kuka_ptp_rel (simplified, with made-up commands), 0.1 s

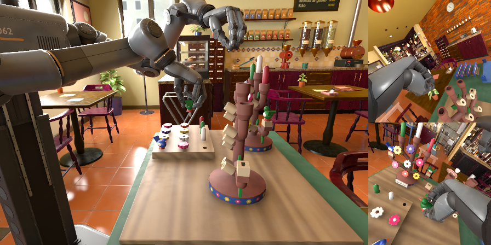R joints 65 21 -61 95 40 -73 65, 579 153 228, -6 17 -98, 94 34 0, 16, tips 16 30 124, 25 64 125, 6 62 124, -14 42 56. L joints 43 50 -20 106 53 -54 26, 699 154 394, 39 -35 -85, -81 30 -50, 0, tips 16 -41 123, 24 -52 125, 6 -50 124, -13 -41 61. Torso joints 712. Base. Camera 825 -409 369, -41 86 -31, 91 42 -2

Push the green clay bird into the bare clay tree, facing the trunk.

R: PTP_REL {A1 0.14, A2 2.20, A3 2.08, A4 1.95, A5 1.80, A6 -1.57, A7 -1.02}
R: GRIP(1.5)
L: PTP_REL {A1 2.04, A2 -2.50, A3 -2.05, A4 -3.11, A5 -1.85, A6 0.88, A7 0.25}
